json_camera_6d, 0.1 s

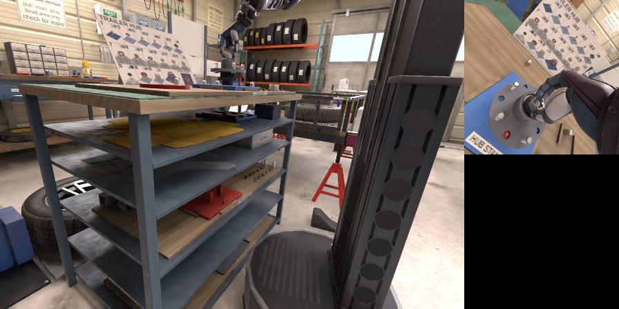R -14 -392 849, -4 95 30, -89 -17 42, 26, tips 10 18 104, 19 57 105, 5 57 105, -8 35 49, -19 35 44. Base. Camera 891, 5 -95 -30
{"arm": {"position": [-0.014, -0.392, 0.849], "rotation": [-0.447, 0.253, -0.858, -0.894, -0.171, 0.415], "gripper": 0.026, "thumb": [0.010, 0.018, 0.104], "index": [0.019, 0.057, 0.105], "middle": [0.005, 0.057, 0.105], "ring": [-0.008, 0.035, 0.049], "little": [-0.019, 0.035, 0.044]}, "base": [0.000, 0.000, 0.000]}

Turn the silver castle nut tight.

{"arm": {"position": [-0.016, -0.391, 0.847], "rotation": [-0.609, 0.216, -0.763, -0.792, -0.218, 0.570], "gripper": 0.040, "thumb": [0.013, 0.011, 0.104], "index": [0.019, 0.065, 0.105], "middle": [0.005, 0.065, 0.105], "ring": [-0.008, 0.034, 0.051], "little": [-0.019, 0.035, 0.046]}, "base": [0.000, 0.000, 0.000]}
